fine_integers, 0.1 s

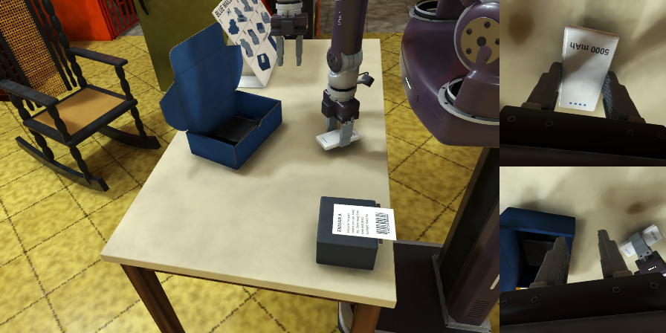R 416 -228 177, 0 18 -98, -100 0 0, 40. L 273 -76 36, 1 -1 -100, -55 84 -2, 55. Base. Camera 286 726 634, 22 -72 -66, -97 -20 -11
41633,-22828,17682,-21281,21285,1951,4047,27256,-7591,3622,-8952,30047,-224,5517,0,0,0

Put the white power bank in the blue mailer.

41617,-22808,17694,-21281,21286,1944,4047,28825,-5512,6841,-6536,30667,-155,4520,-3,-1,1
